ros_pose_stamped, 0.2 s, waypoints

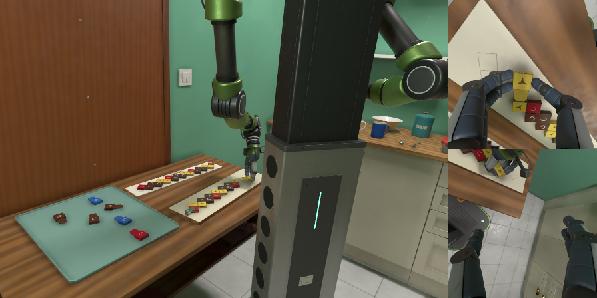R 203 -179 244, 56 0 -83, 72 -49 48, 126, tips 0 -75 146, 12 74 147, -12 74 147. L 341 -26 48, 0 0 -100, -99 14 0, 28, tips 0 23 145, 12 -22 146, -12 -22 146. Base. Camera -775 474 570, 90 -30 -31, -30 -95 5
right_pose: {position: {x: 0.2025, y: -0.1790, z: 0.2442}, orientation: {x: 0.826, y: 0.481, z: 0.253, w: 0.145}}
right_gripper: {position: 0.1261}
right_thumb: {thumb_x: 0.0000, thumb_y: -0.0749, thumb_z: 0.1456}
right_index: {index_x: 0.0115, index_y: 0.0737, index_z: 0.1467}
right_middle: {middle_x: -0.0115, middle_y: 0.0737, middle_z: 0.1467}
left_pose: {position: {x: 0.3414, y: -0.0258, z: 0.0477}, orientation: {x: -0.655, y: 0.756, z: 0.000, w: 0.001}}
left_gripper: {position: 0.0282}
left_thumb: {thumb_x: 0.0000, thumb_y: 0.0230, thumb_z: 0.1452}
left_index: {index_x: 0.0115, index_y: -0.0223, index_z: 0.1464}
left_middle: {middle_x: -0.0115, middle_y: -0.0223, middle_z: 0.1464}
base: {forward: 0.0000, left: 0.0000, turn_left: 0.000}

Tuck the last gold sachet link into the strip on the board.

right_pose: {position: {x: 0.2025, y: -0.1791, z: 0.2442}, orientation: {x: 0.826, y: 0.481, z: 0.253, w: 0.145}}
right_index: {index_x: 0.0115, index_y: 0.0736, index_z: 0.1468}
right_middle: {middle_x: -0.0115, middle_y: 0.0736, middle_z: 0.1468}
left_pose: {position: {x: 0.3415, y: -0.0219, z: 0.0374}, orientation: {x: -0.655, y: 0.756, z: 0.000, w: 0.001}}
left_gripper: {position: 0.0136}
left_thumb: {thumb_x: 0.0000, thumb_y: 0.0172, thumb_z: 0.1441}
left_index: {index_x: 0.0115, index_y: -0.0177, index_z: 0.1453}
left_middle: {middle_x: -0.0115, middle_y: -0.0183, middle_z: 0.1454}
base: {forward: 0.0002, left: 0.0001, turn_left: 0.000}
